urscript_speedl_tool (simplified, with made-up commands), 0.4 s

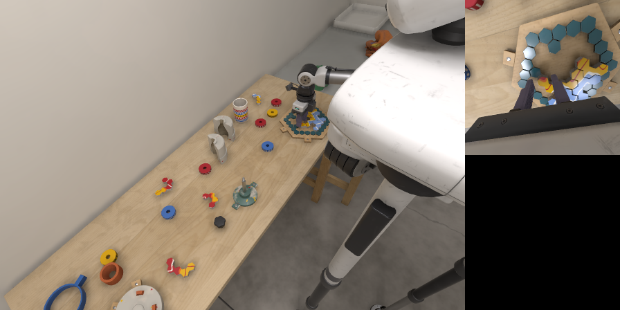R 231 761 834, 1 100 -1, 63 0 78, 35. Base. Camera 1662, -7 75 66, 100 9 0

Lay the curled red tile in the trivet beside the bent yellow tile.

speedl(in_tool([0.070, -0.146, -0.149, 0.00, 0.00, 0.04]), a=5)
rq_move(174)
set_base([0.000, 0.000, 0.000])
